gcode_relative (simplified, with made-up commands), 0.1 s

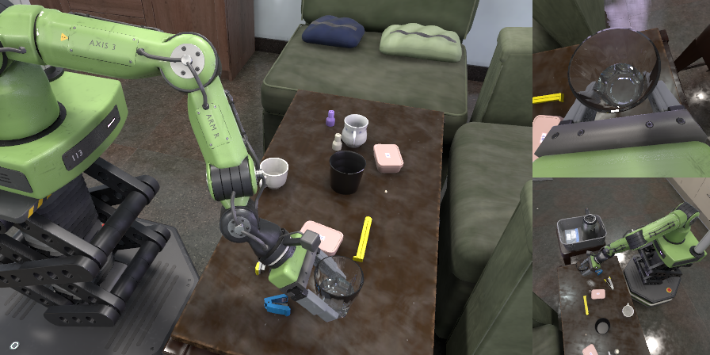R 612 -25 94, 77 0 -64, 0 -100 0, 74. Camera 644 -488 778, -24 71 -67, 95 31 -1

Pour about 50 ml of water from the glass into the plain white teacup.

G91 G1 X-1.7 Y1.7 Z0.5 A0.0 B0.0 C0.0 S63.9
